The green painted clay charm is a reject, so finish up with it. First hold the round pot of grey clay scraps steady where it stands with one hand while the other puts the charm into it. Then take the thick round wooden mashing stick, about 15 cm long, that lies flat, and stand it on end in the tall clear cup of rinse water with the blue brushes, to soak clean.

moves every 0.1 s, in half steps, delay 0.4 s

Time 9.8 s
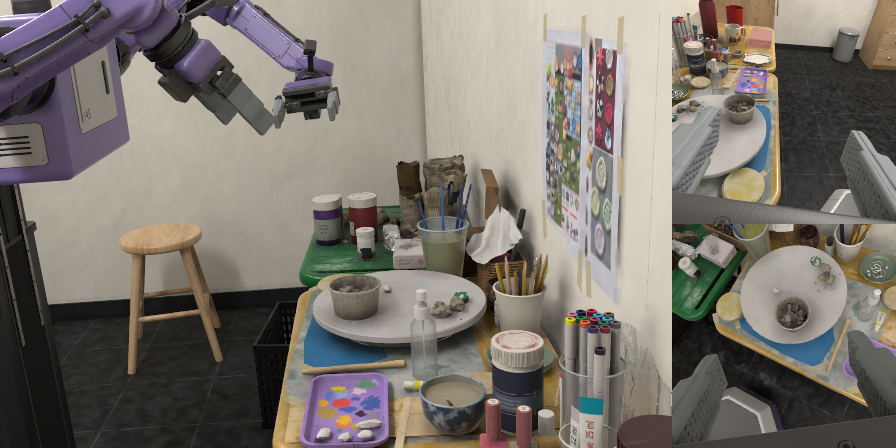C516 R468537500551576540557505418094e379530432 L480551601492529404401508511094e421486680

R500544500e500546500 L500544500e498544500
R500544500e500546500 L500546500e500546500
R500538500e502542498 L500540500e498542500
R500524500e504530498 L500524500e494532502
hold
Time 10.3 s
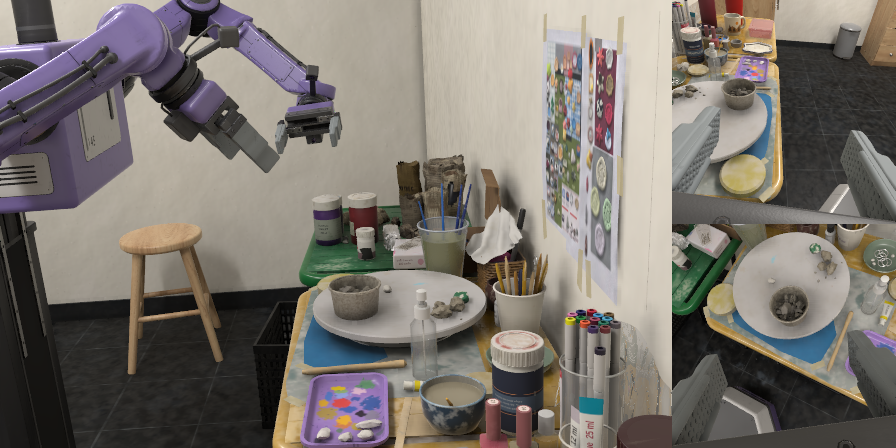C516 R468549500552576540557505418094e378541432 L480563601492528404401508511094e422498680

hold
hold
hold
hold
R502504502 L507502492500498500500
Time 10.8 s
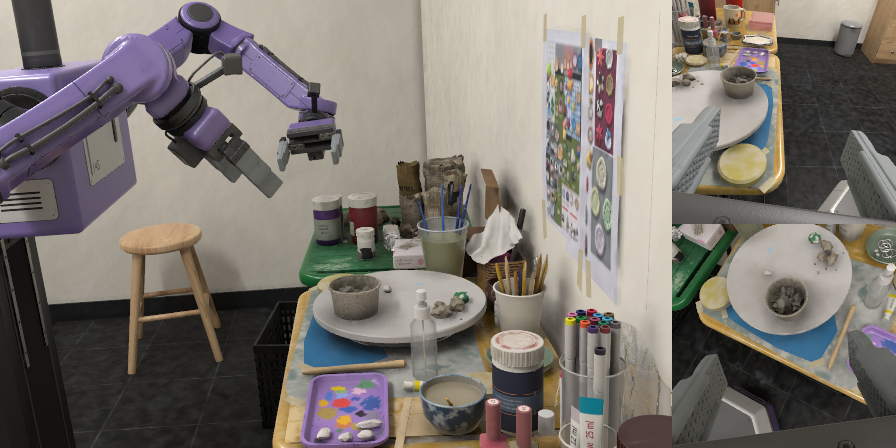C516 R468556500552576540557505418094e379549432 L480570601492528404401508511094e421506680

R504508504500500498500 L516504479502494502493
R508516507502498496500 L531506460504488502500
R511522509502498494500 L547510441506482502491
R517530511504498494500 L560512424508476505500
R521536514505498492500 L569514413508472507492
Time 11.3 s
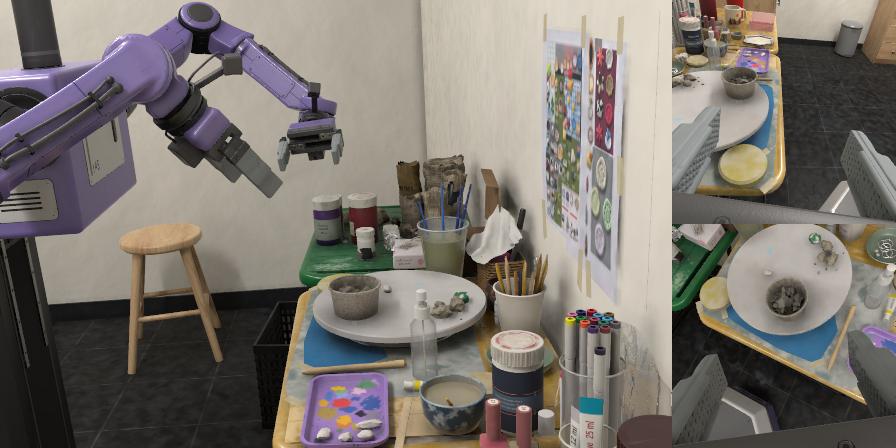C516 R468556501552576540557505418094e379549432 L480571601492528404401508510094e421506680

R527544518507498490500 L575514407510468505500
R531550520507498488500 L577516406510468505493
R532554523507496486500 L577516406510468505500
R532556525507496486500 L577516406510468507493
R532556525507496486500 L577516406510466505500
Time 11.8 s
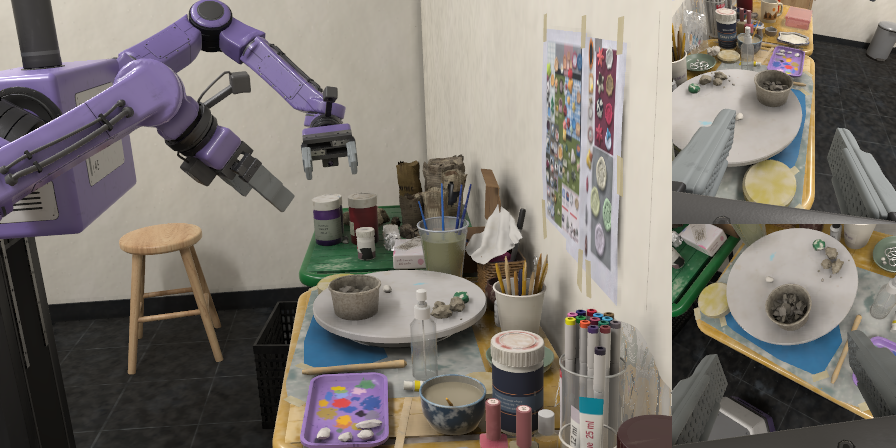C516 R472563503554572543558504419094e378550432 L493573585507533406400504494072e429506672

R532556525507496486500 L575514405510466505493
R532556525507496486500 L575514407510468505500
R534556525507498486500 L575514407508468505493
R534554523507498486500 L575516409508468505500
R535552519507498486500 L573522413508468505496
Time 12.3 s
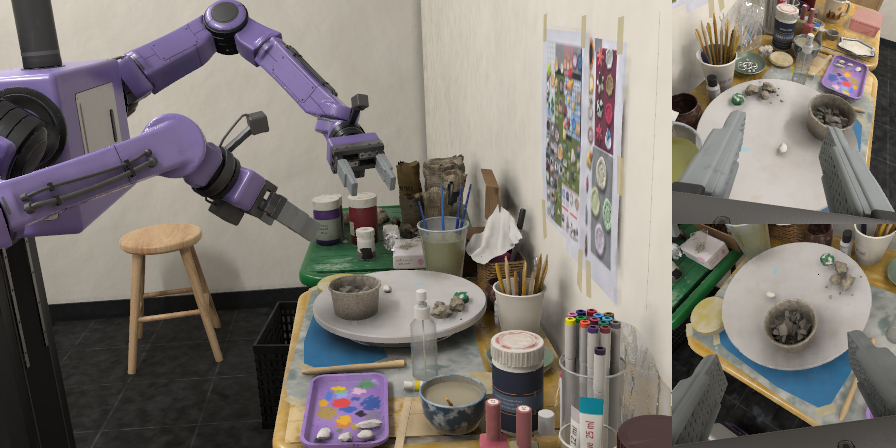C516 R480576509560564548561503421094e380550432 L511577563528541413405501470051e441507657

R529548518507496488500 L566536425508470505500
R522544522507496490500 L555550436508474505500
R516536521505496492500 L539562457506478504500
R515528515504498494500 L526564472506484502500
R511518509502498496500 L515556487504488500500
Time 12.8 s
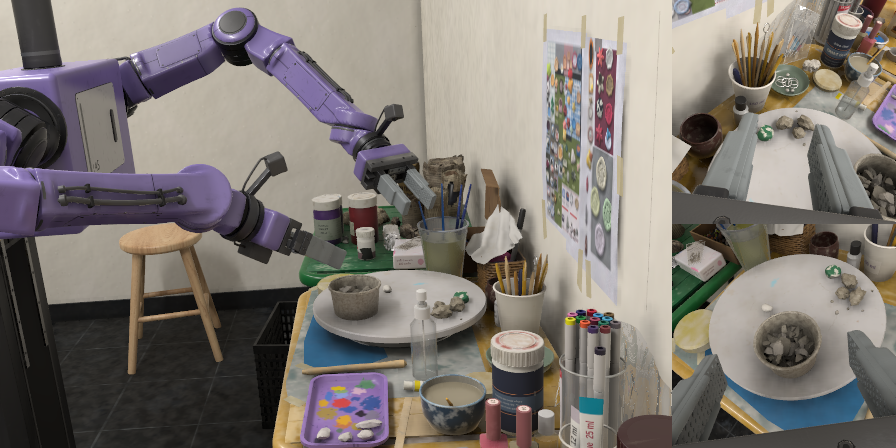C516 R488588514565554553562500422094e390536431 L529581542546549425415500448040e450512635

R506512506502498496500 L510540495502492500500
L506522500
R500502502
L500500500
hold
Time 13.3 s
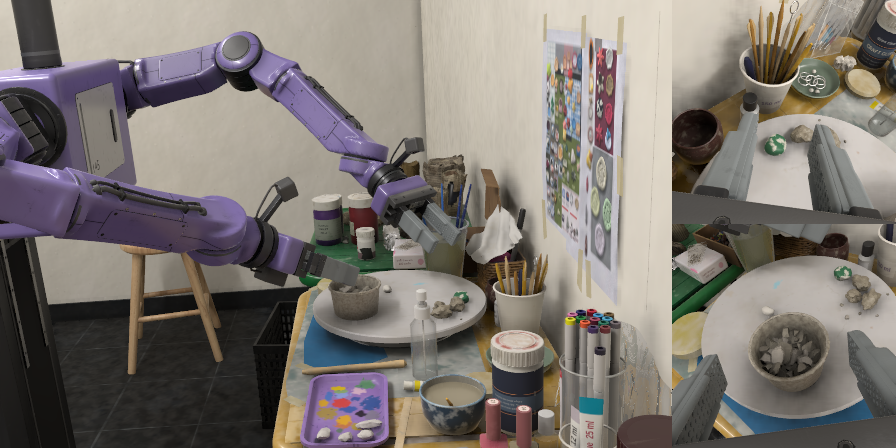C516 R491596518566549556565500424094e400533433 L536595533554553435423500436040e453523619

R500500500
L500502500
R504506502 L500504498
R510516505 L502510494
R517532511 L507522490502502500500
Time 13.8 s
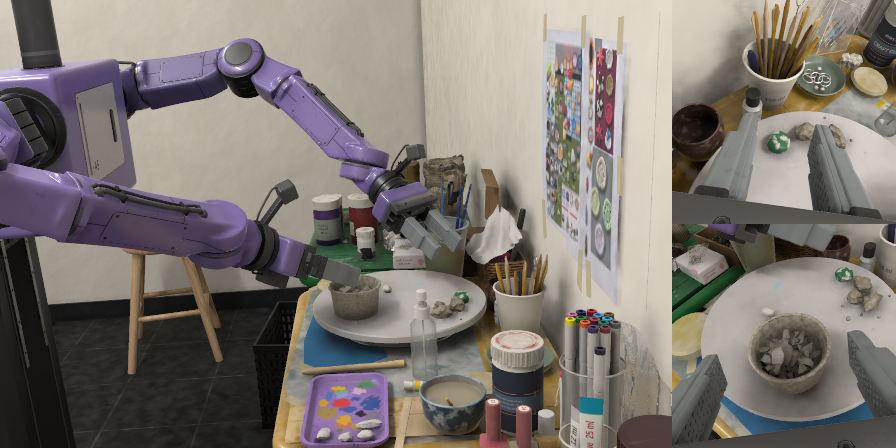C516 R491596518567548557565500424094e401534433 L536597533555553435424500435040e453526619

R525542516 L511534487
R528550522 L515540483502504500500
R530550524 L515544481500504502500
R526544524 L513540483500504502500
R523534520 L511534485
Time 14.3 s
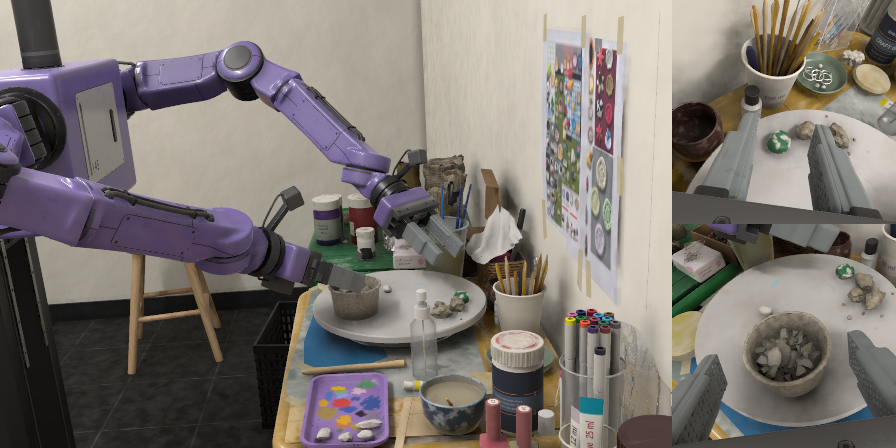C516 R494601520567549557565500424094e406537435 L537601532554554435423500436040e453528615

R517522513 L509528487
R509514509500500500497 L509524489
R506506504 L507518490
R500502502500500500497 L507514492
R500500500500502500497 L504510494
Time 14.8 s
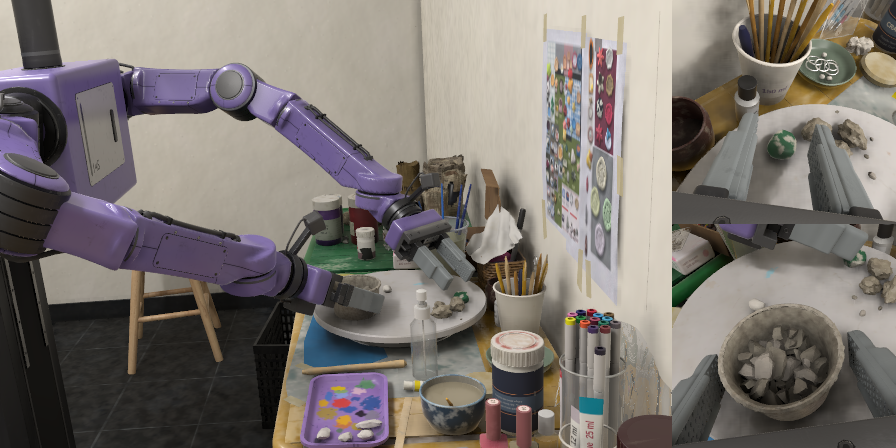C516 R500610525566548557565500424094e413543438 L540609528552554434422499438040e451536605

R500500500500502500497
R500500500500500500497 L500504498
R500498500500500500497 L500502500
R500498500500500500497
R500500500500500500497 L500498500502500500497
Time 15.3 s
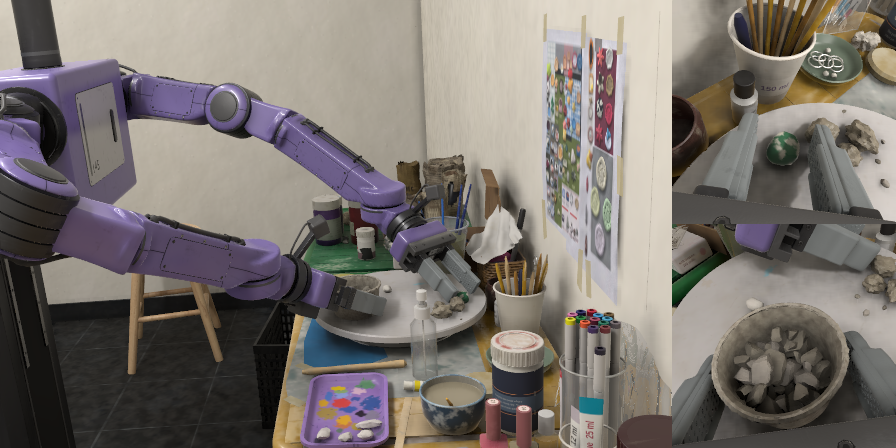C516 R501612525567548556564500424087e415545439 L542613526552554434422499438040e449544600

R500500500500500500497
L500498500500500500497
hold
L500500502500500500497
hold
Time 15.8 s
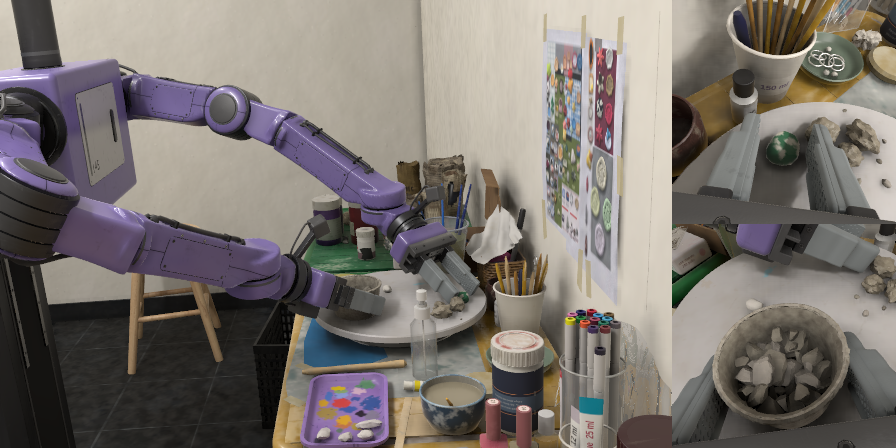C516 R501612525567548556565500424082e415545439 L542613526552555434422500438037e448545600

L500500500500500500497
hold
L500500500500500500497
hold
L500500500500500498497
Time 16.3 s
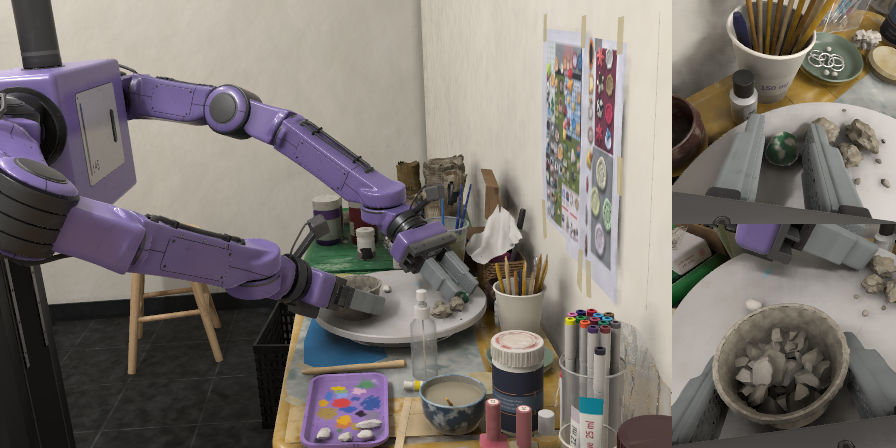C516 R501612525567548556564500424081e415545439 L542613526552555434422500438028e448544599

L500500500
L500500500500500500497
hold
hold
hold
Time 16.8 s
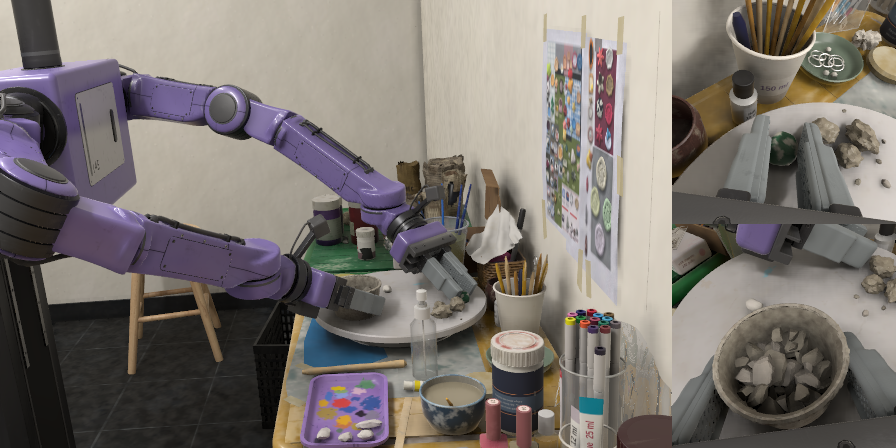C516 R501612525567548556564500424081e415545439 L542613526552554434422500438024e448544600

L500490502
L500476504
L498450506
L494430506
L484420505500502500500
L468424502502504502500
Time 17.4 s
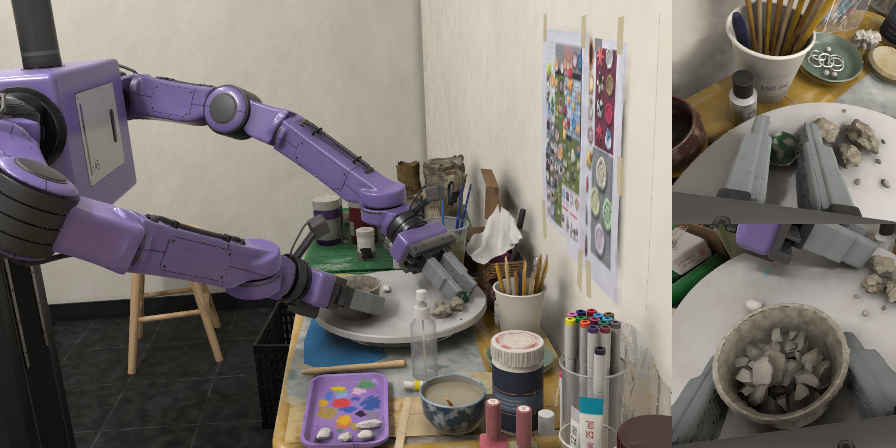C516 R501612525567548556564500424081e415545439 L542613526552555434422500438023e448544600

L442444498504506504500
L416466492508510507500
L393486488510512507500
L381496485512514507500
L377504485511514509500
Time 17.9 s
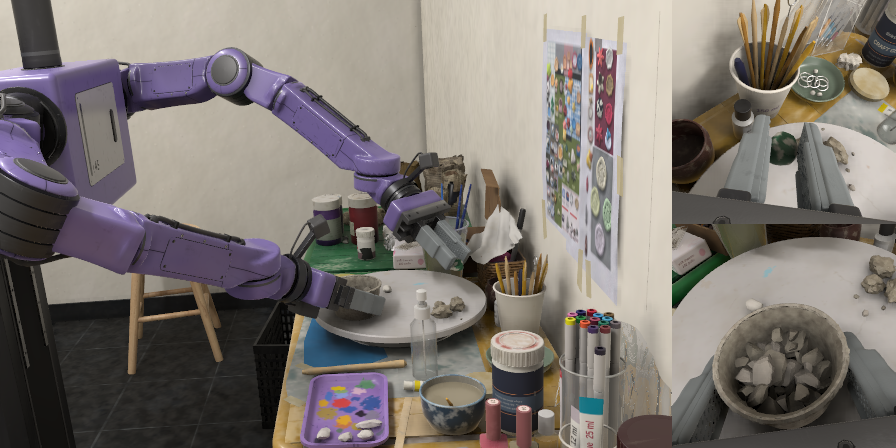C516 R501612525567548556564500424081e415545439 L539598527552555434421500438023e450526605

L381508485511514509500
L401518484510512507500
L427530484508510505500
L459542485
L483546487
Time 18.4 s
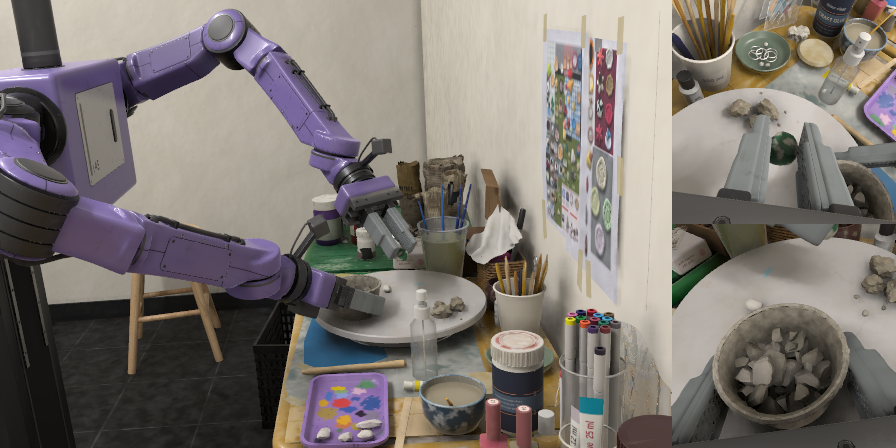C516 R501612525567548556564500424081e415545439 L513593524542563435416500446023e449510616

L497542490
L503534492500500502500
L504522494
L502514496500500500509
hold
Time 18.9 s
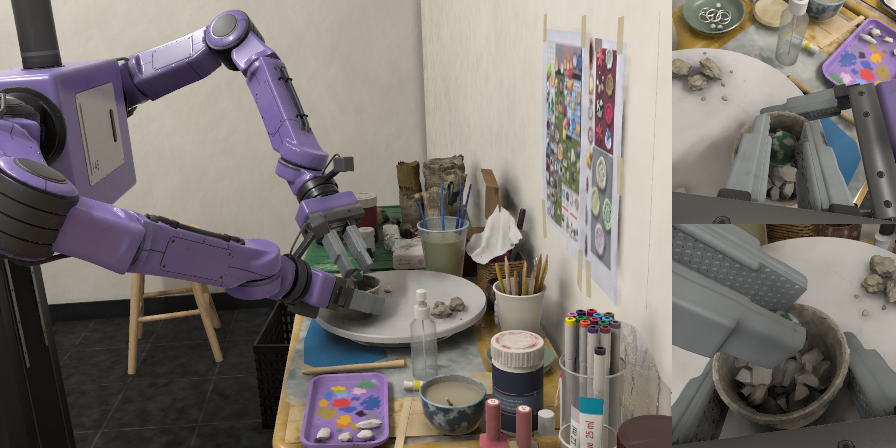C516 R501612525567548556564500424081e415545439 L500600521537567435413501451023e450514618

hold
hold
L500500500
hold
hold
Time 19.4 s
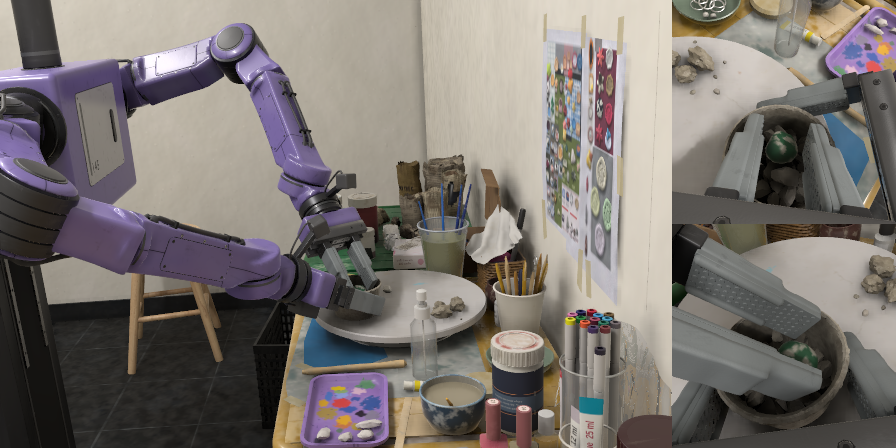C516 R501612525567548556564500424081e415545439 L501605519536567435413500451032e452519617

L498492502
R500500502500500500513 L498482506
L495466512
R498500500 L493452517500500500503
R492494495 L490440529500498500500
R487488489500500500512 L491436541500496500508
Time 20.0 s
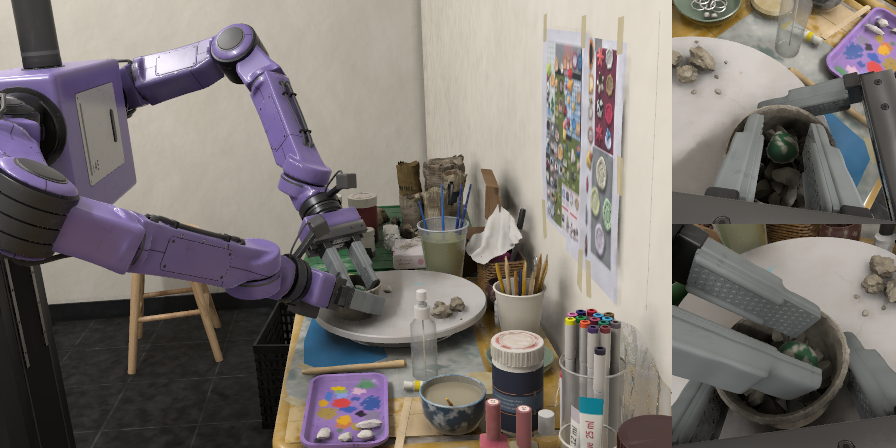C516 R501612525567548556564500424081e415545439 L501605519537567435413500451032e451519617

R473474480 L495440562498492500500
R464466469500500500497 L500448580498488498509
R455462458500506500500 L504456601496486498500
R453466454498512502497 L509462613496482498509
R455478453498520504500 L511466619496480498500
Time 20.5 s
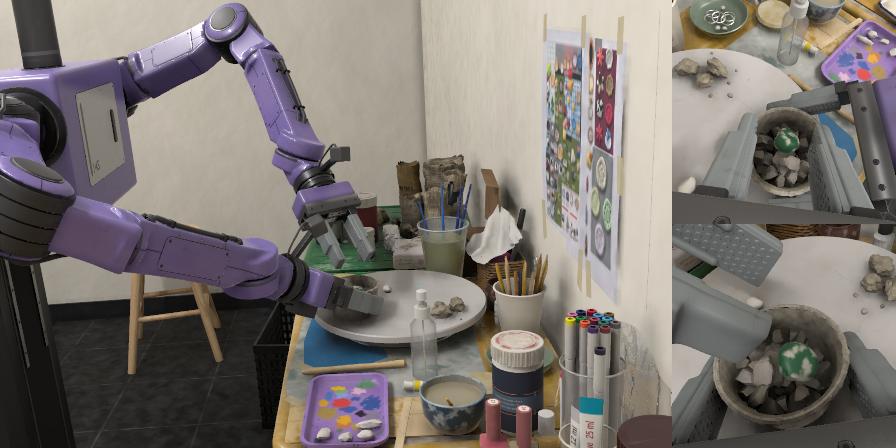C516 R500611524567548556564500424094e414544438 L499594525538567436413500450040e449508622

R463490453498528504497 L511466619496480496509
R470504452500534506500 L511466619496480496500
R474510450500538506497 L513468621496480496509
R478510450498540506500 L513468621496480498500
R480512448498542506497 L511466621496480498509
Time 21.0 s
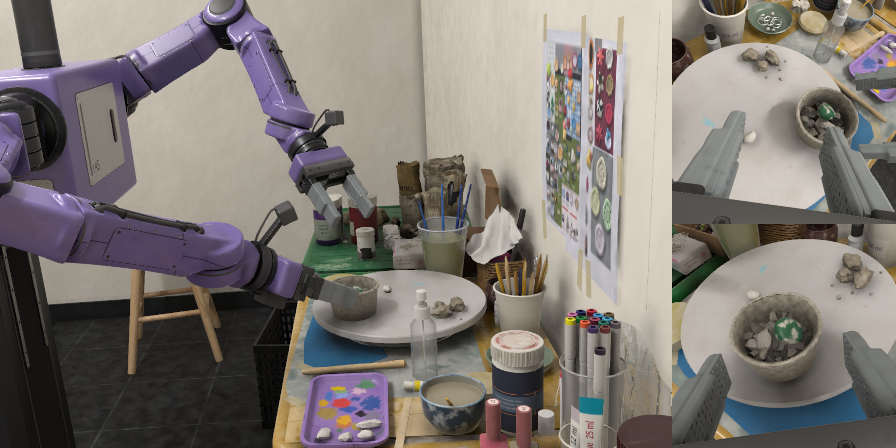C516 R490603515570549551559500419088e399539433 L500583548547564439420500439058e444504646

R482512448498542506500 L511466621496480498500
R480512448498540506497 L511468619496480496506
R473510458498536506500 L512470609498482496500
R467510465498532504497 L509474595498484498500
R466508477498524504500 L507480571498488498500
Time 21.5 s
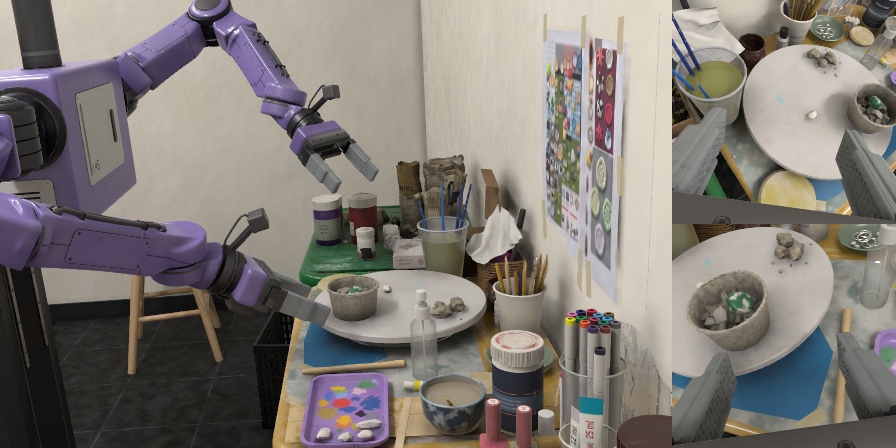C516 R484605503580553528532501405079e390540431 L503575576558561445431500427085e431502669

R469506486498516502497 L506488547
R480502495 L504496524500496500500
R492502499500504500497
hold
R500500500500500500497
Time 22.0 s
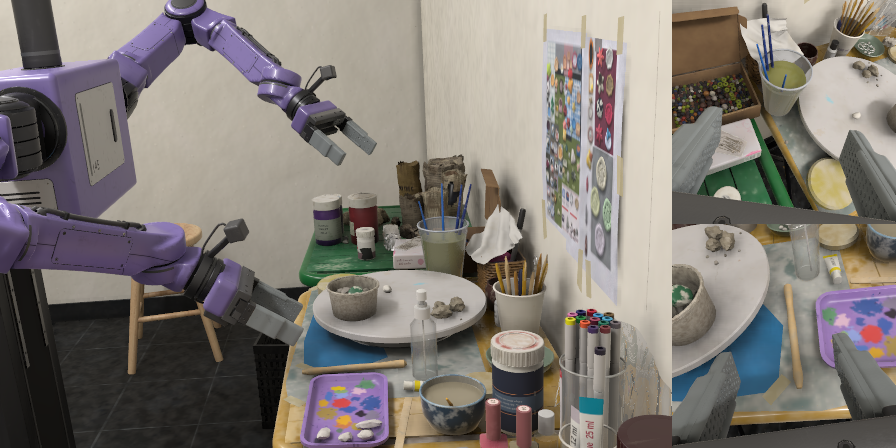C516 R478607494582557504505500400073e387540431 L504568599566557452441500419091e415501681

R500500500
R500500500500500500497
hold
R500500500500500500497
hold
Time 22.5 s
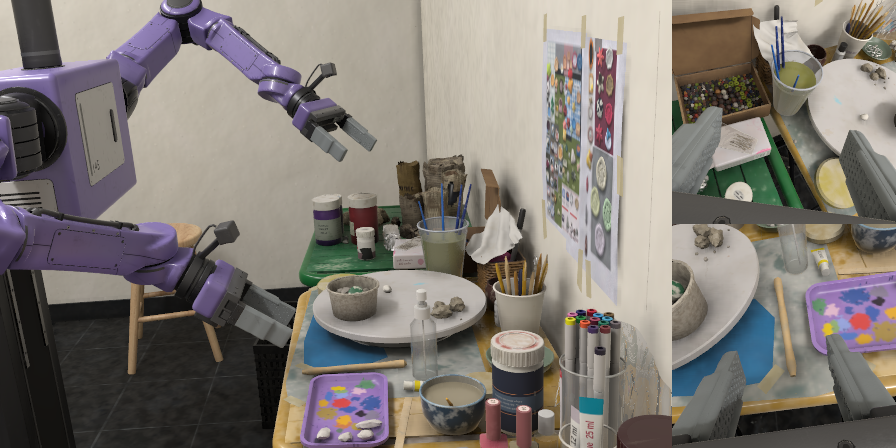C516 R475608493582557501501500400064e386540431 L505567603567557453443500418091e413501682

R500500500500500500497
hold
R500500500500500500497
hold
R500498500500500500497
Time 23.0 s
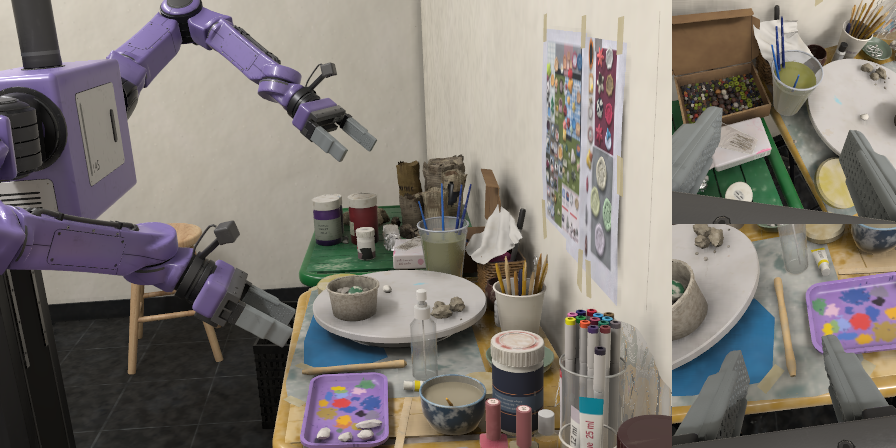C516 R475608493582557501501500400058e386540431 L505567603567557453443500418091e413501682

hold
R500500500500500500497
hold
R500500500500500500497
hold
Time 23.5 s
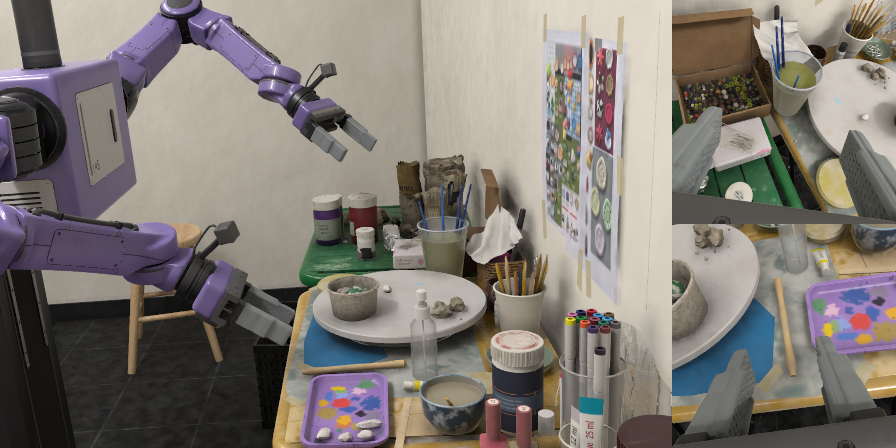C516 R475608493582557501501500400049e386540431 L505567603567557453443500418091e413501682

R500500500500500500497
hold
R500500500500500500497
hold
R500500500500500500497
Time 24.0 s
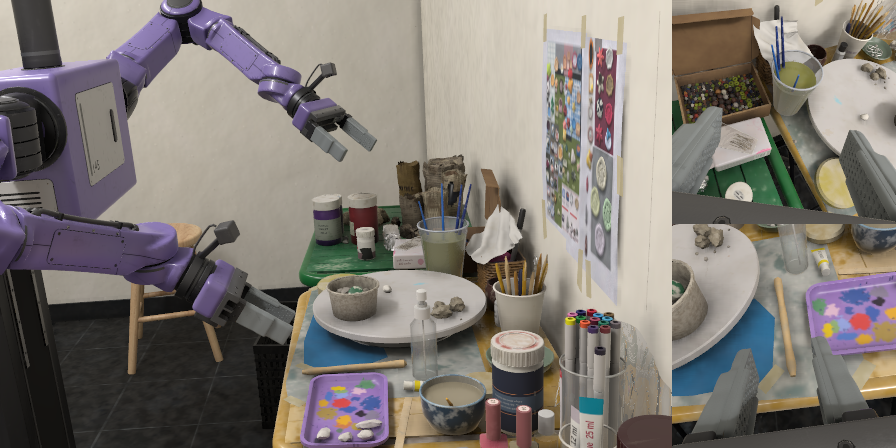C516 R475608493582557501501500400043e386540431 L505567603567557453443500418091e413501682

hold
R500500500500500500497
R502504500500500500494
R506512500
R516526499500498500497
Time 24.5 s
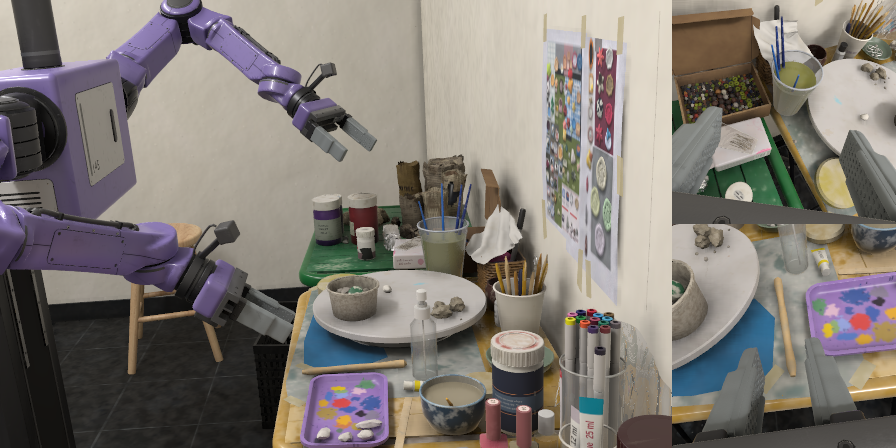C516 R475608493582557501501500400034e386540431 L505567603567557453443500418091e413501682

R526542500
R532552500500496500500
R532554500
R526546500
R518536499
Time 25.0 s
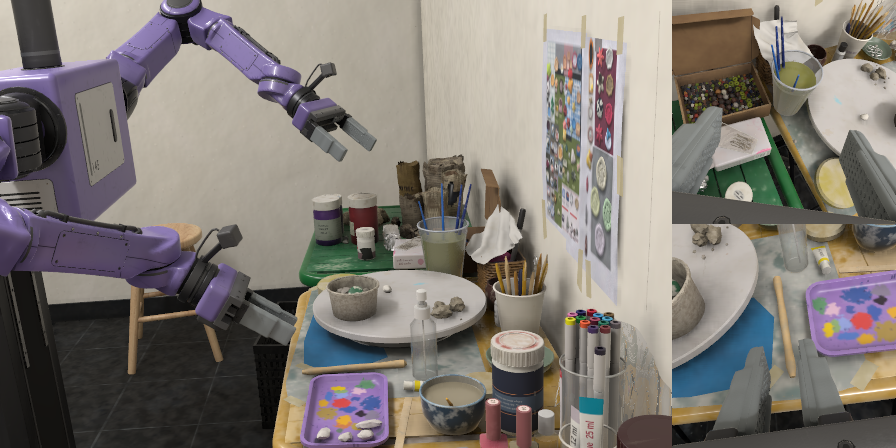C516 R477610493582557501501500400025e389540431 L505567603567557453443500418091e413501682

R510526501500500500497
R506516500
R504510500
hold
hold
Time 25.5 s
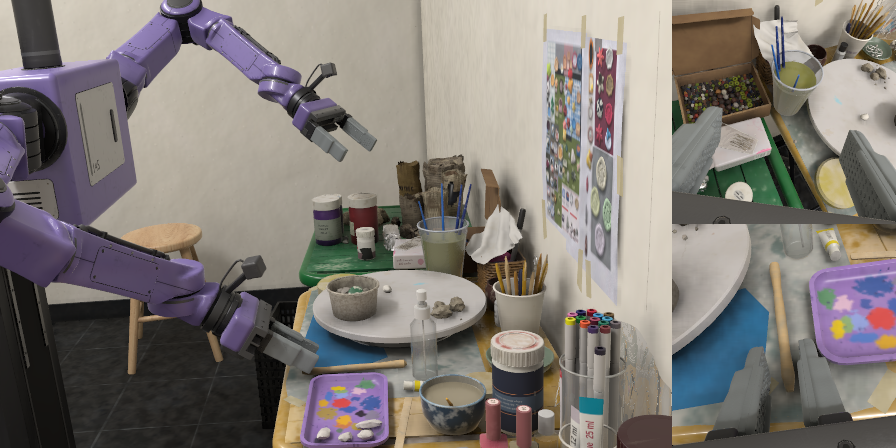C516 R483621493582557502503500400025e401542433 L505567603567557453443500418091e413501682

hold
R500500500500500502478
hold
hold
hold
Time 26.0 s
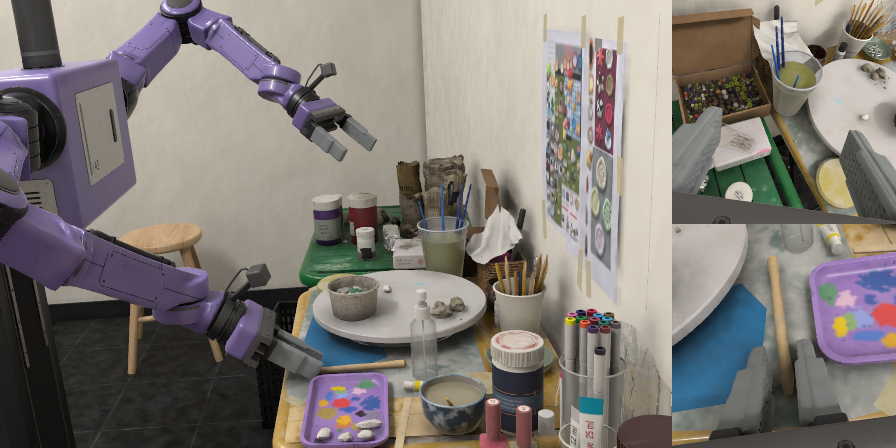C516 R484623493582557502503500400022e403543434 L505567603567557453443500418091e413501682

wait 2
R498492500
R498482500
R500462498498496500500
R504442498494492500500
R506420502484484499500
R507404509474476500500
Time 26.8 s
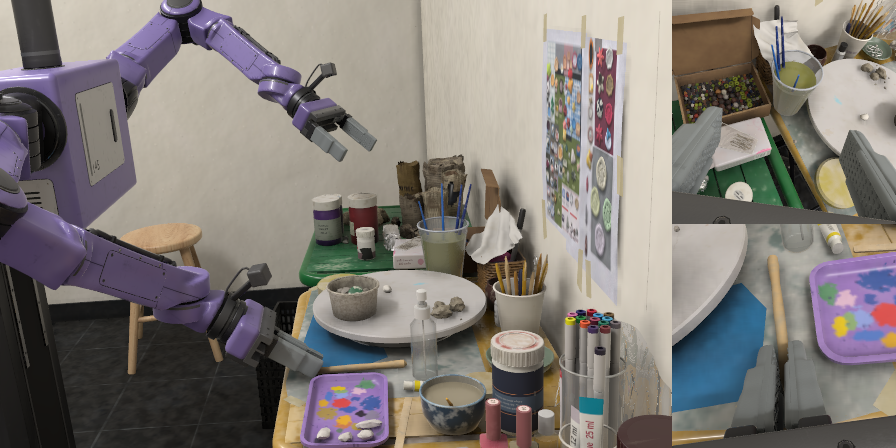C516 R484623493582558502503500400009e403543434 L505567603567557453443500418091e413501682

R511398515462464501500
R514402521454454501500
R520412528446446500500
R524422532442442498500
R525432536438440497500
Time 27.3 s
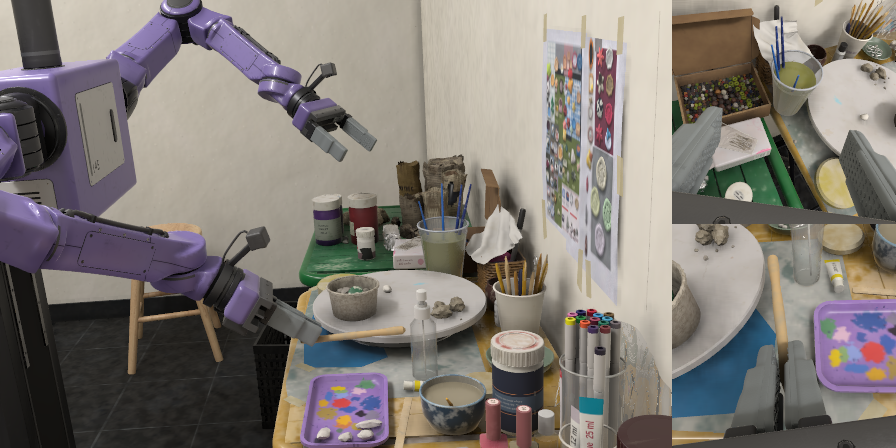C516 R485609493581558504512491401009e394540432 L505567602567557453443500418091e413501682

R523438540438438495500
R523442546440438493500
R522446548442436494500
R524450552442436492500
R528452552443436490500e557472518
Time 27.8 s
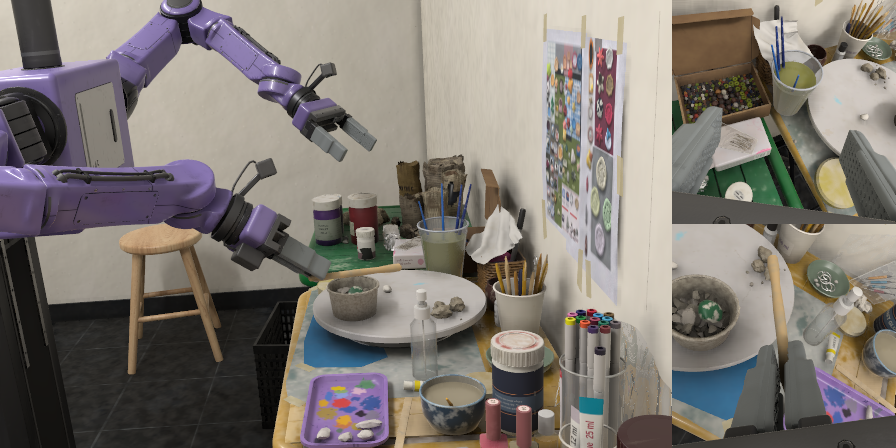C516 R489588500578561513549452427009e392537431 L505567602567557453443500418091e413501682

R534454555443436488500
R536458557443436488500
R540460559445436486500
R542464559445436486500
R544468559447434486500
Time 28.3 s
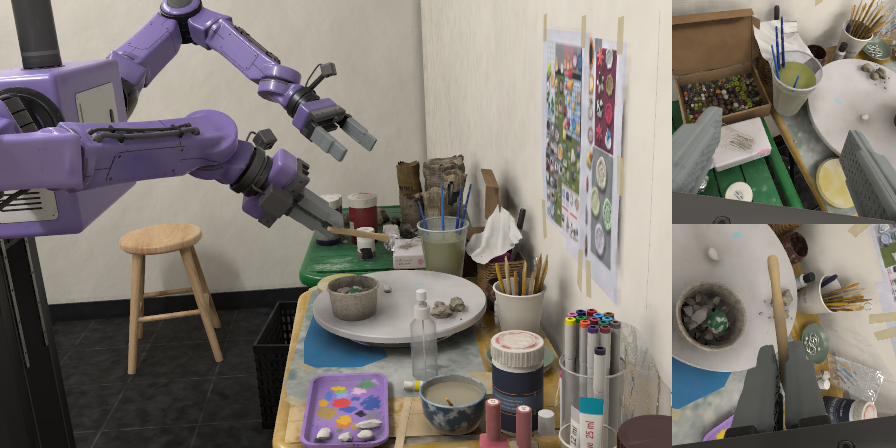C516 R495576511573564522567427488009e403531434 L505567602567557453443500418091e413501682

R545470562447434484500
R547472562449432482500
R547476562449432480500
R547480562449432480500
R547484562452434478500e551474562
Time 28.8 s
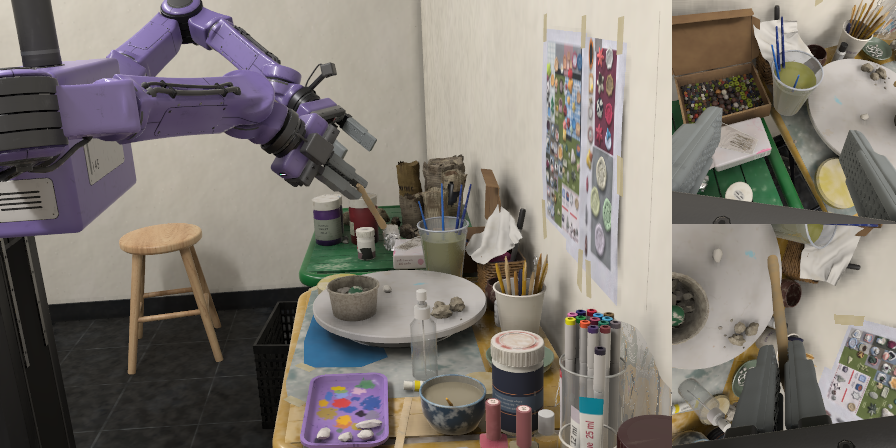C516 R504567525567568528548430553009e418520442 L505567603567557453443500418091e413501682

R549486564453434478500e549482562
R549490566455436479500e551490566
R553494570459440481500 L500498500
R555502574465448481500
R553504570475460486500
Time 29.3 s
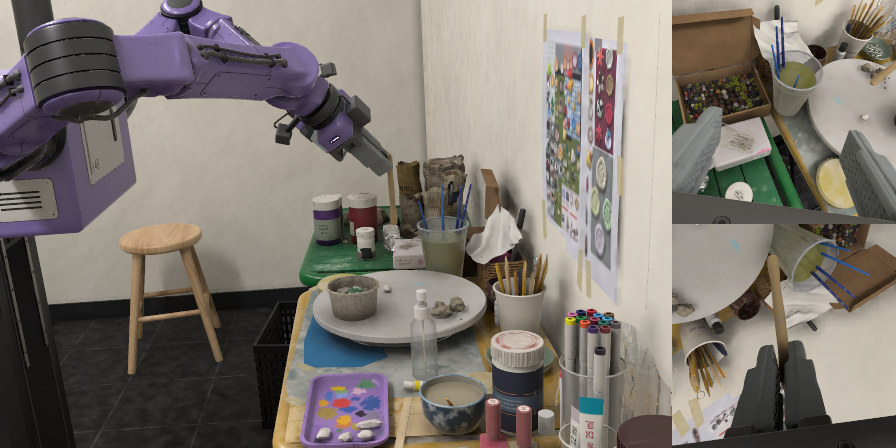C516 R515562540560572535498458591009e431511455 L505567603567557453443500418091e413501682

R547508562483472489500
R537506545490484493500
R524506532494490496500
R513504515
hold
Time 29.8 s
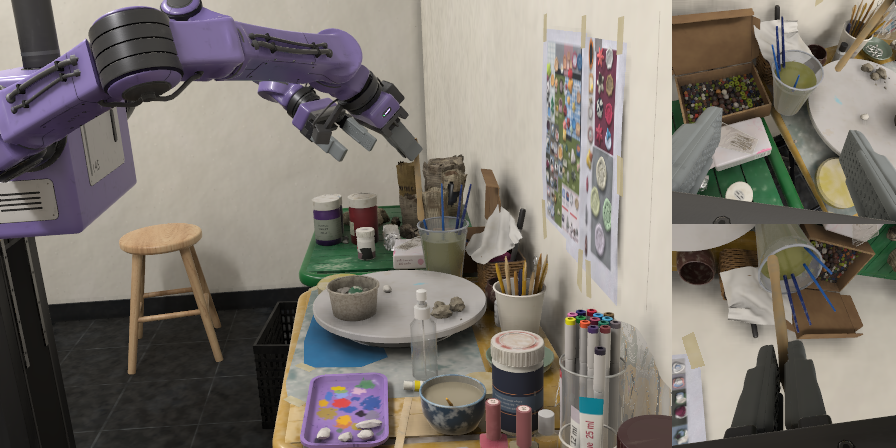C516 R528561557554574539452489587009e443510473 L505567603567557453443500418091e413501682

hold
hold
hold
R500508500
R500518500
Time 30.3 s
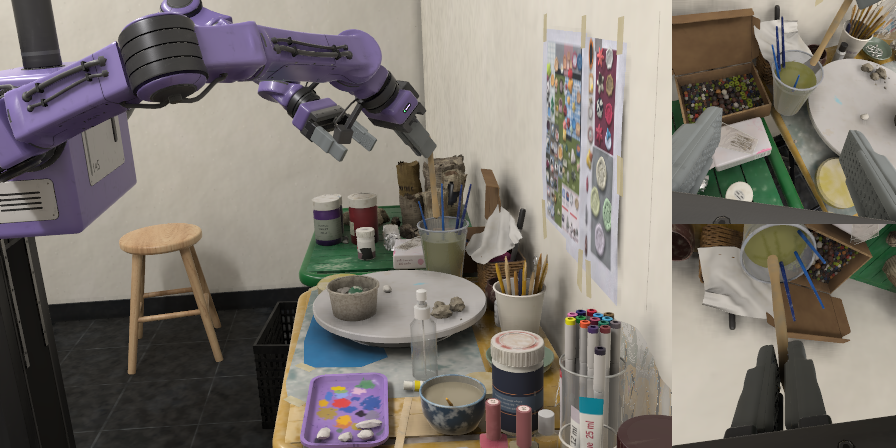C516 R533562564553575540445495583009e447512481 L505567603567557453443500418091e413500682

R500538500
R500556500
R498570500
R498578500
R498582500
R500582500
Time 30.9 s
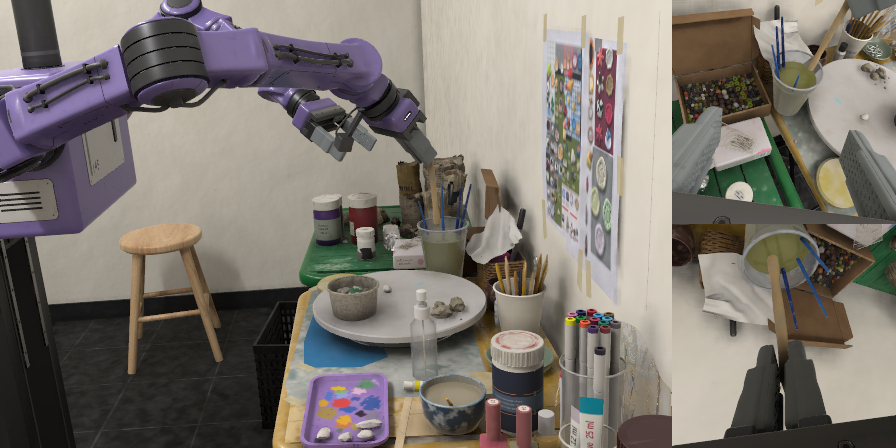C516 R533567564553575539445495583009e447513481 L505567603567557453443500418091e413500682

R500574500
R500562498
R500546498
R500530498
R500518500
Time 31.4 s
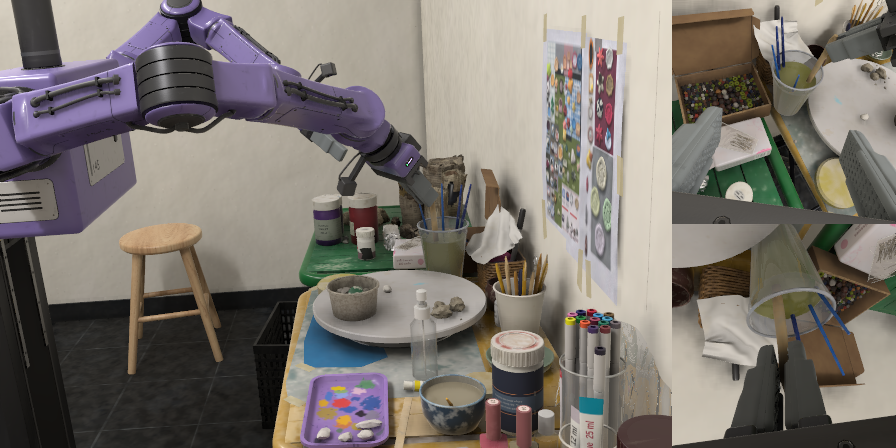C516 R533585564553575540445495583009e450520482 L505567603567557453443500418091e413500682

R500510500
hold
hold
hold
R500502500498500500517
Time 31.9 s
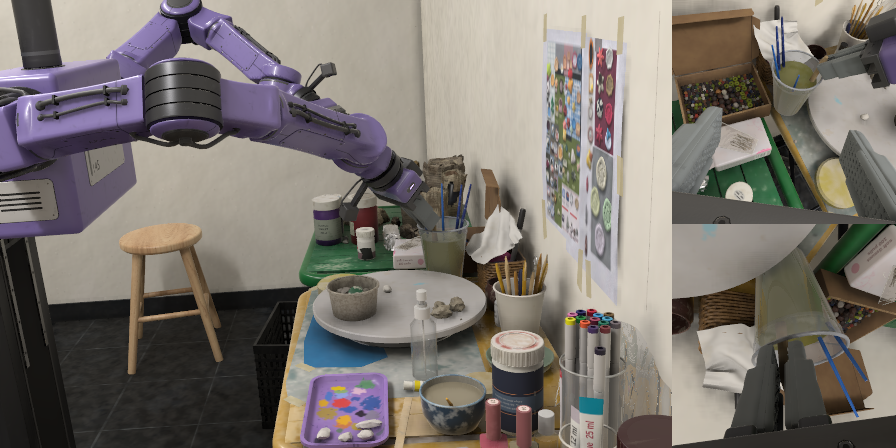C516 R533594564554575540445495583009e451525483 L505567603567557453443500418091e413500682

hold
hold
hold
R498498500
R498494500
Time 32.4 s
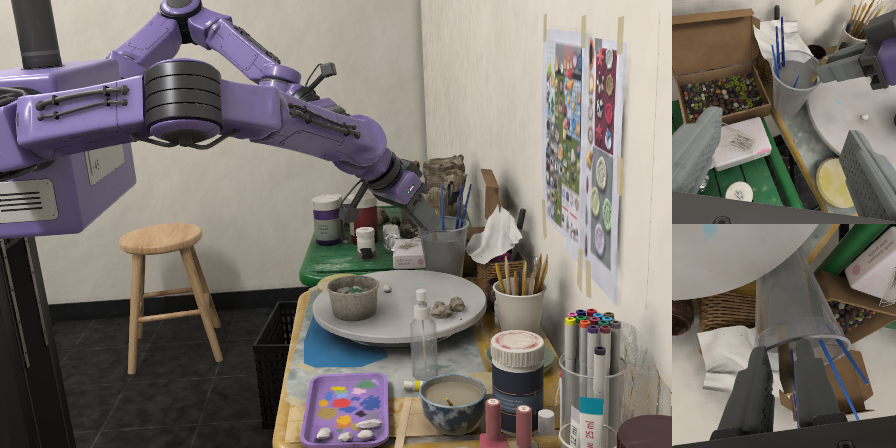C516 R533595564554575539445496583027e451525483 L505567603567557453443500418091e413501682

R496488498
R494478496
R490468493502500500512
R483454489
R475444482500500500525
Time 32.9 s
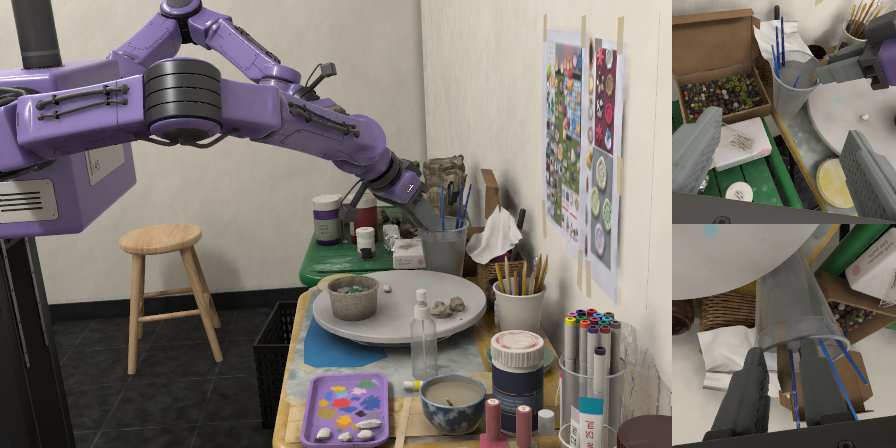C516 R533594564554575539445496583026e451525483 L505567603567557453443500418091e413500682

R468432477
R462428473500500500522
R462432473
R466440475500500502508
R473456480
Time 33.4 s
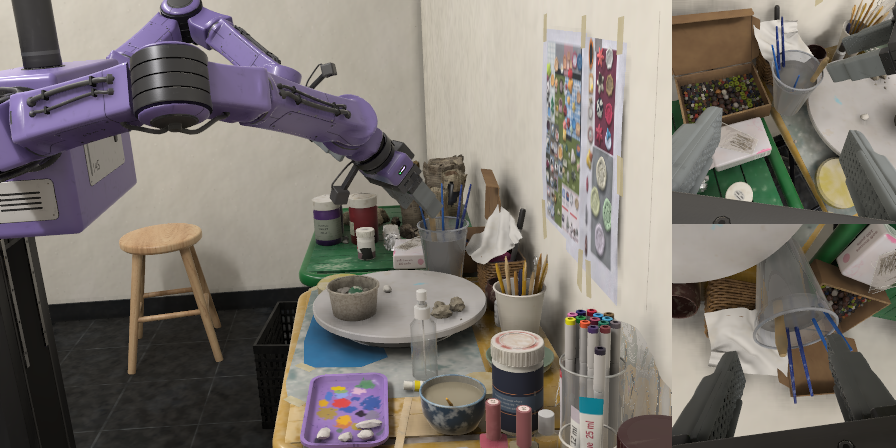C516 R529584561554574539445496583064e449520479 L505567603567557453443500418091e413500682

R483472487
R490488493
R498496498
R500498500
hold
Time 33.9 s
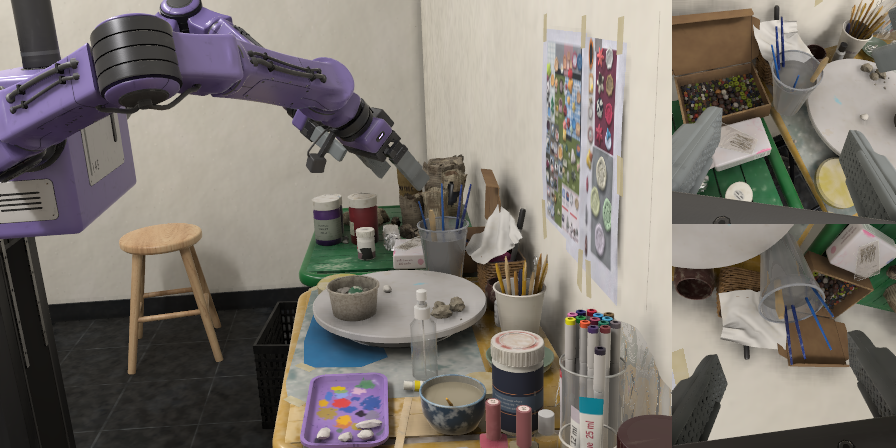C516 R521570555554575539445495584094e441511469 L505567603567557453443500418091e413501682

hold
hold
hold
hold
hold
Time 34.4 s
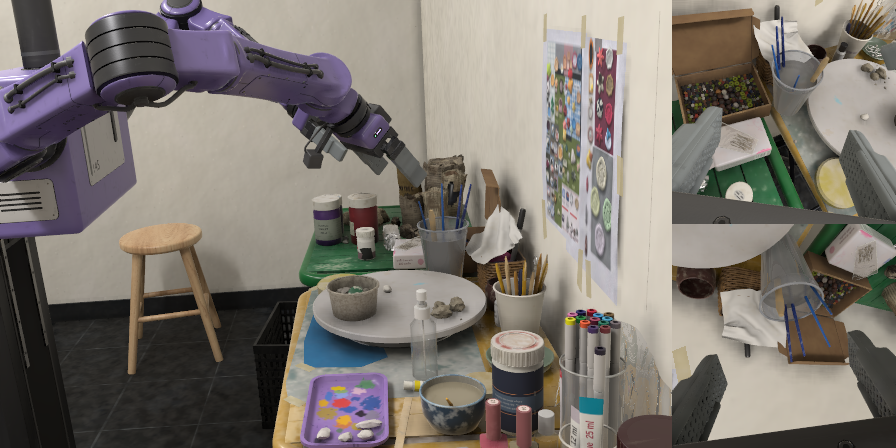C516 R521569555553575539445495584094e441511469 L505567603567557453443500418091e413500682

hold
hold
hold
hold
hold
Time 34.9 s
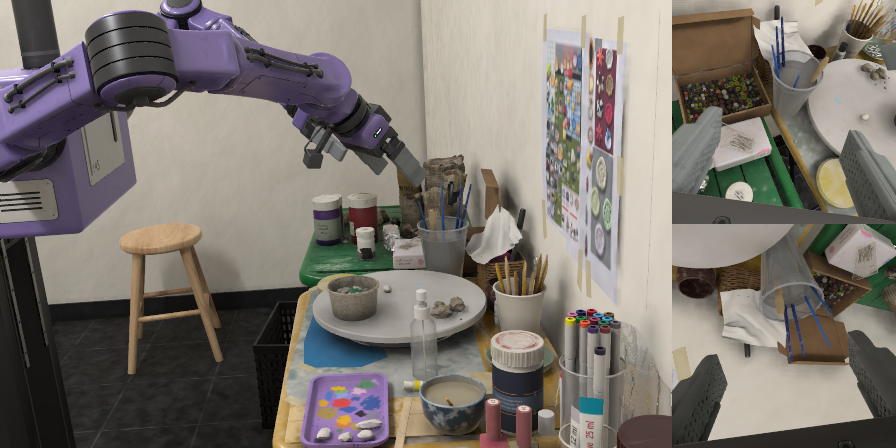C516 R521569555553575539445495583094e441511469 L505567603567557453443500418091e413500682

hold
hold
hold
hold
hold
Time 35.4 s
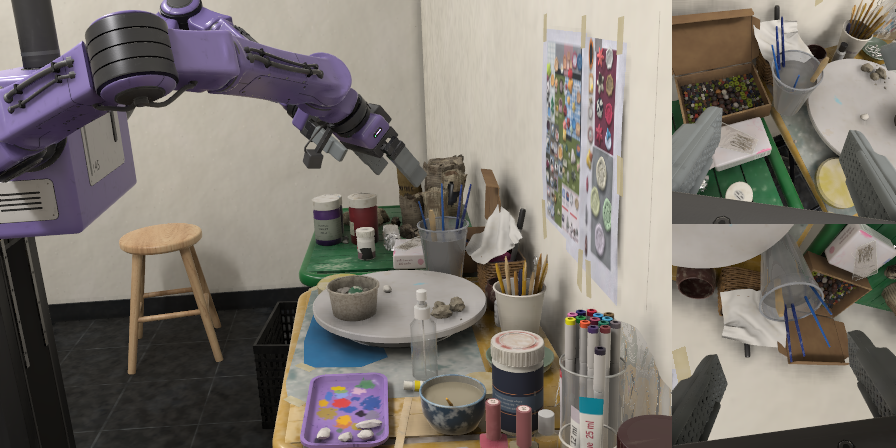C516 R521569555553575539445495583094e441511469 L505567603567557453443500418091e413500682

hold
